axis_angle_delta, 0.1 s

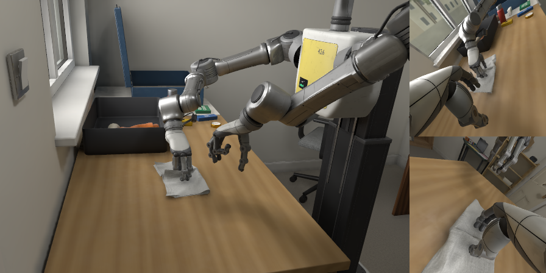R 600 58 17, 0 1 -100, -10 99 1, 42, tips 14 21 134, 25 80 135, 7 80 135, -11 43 71. L 500 244 143, 0 0 -100, -63 77 0, 69, tips 12 -8 134, 25 -93 135, 7 -94 136, -11 -43 71. Base. Camera 791 1065 551, -24 -90 -36, -97 23 5

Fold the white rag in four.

right position: 0.0 0.0 -0.5; rotation: 0.88 0.47 0.09 0.1; gripper: 3.6; thumb: 0.0 0.5 0.0; index: 0.0 -0.2 0.0; middle: 0.0 -0.2 0.0; ring: 0.0 0.0 0.0
left position: 0.1 0.0 0.0; rotation: -0.71 0.71 -0.02 0.1; gripper: 6.9; thumb: 0.0 0.0 0.0; index: 0.0 0.0 0.0; middle: 0.0 0.0 0.0; ring: 0.0 0.0 0.0
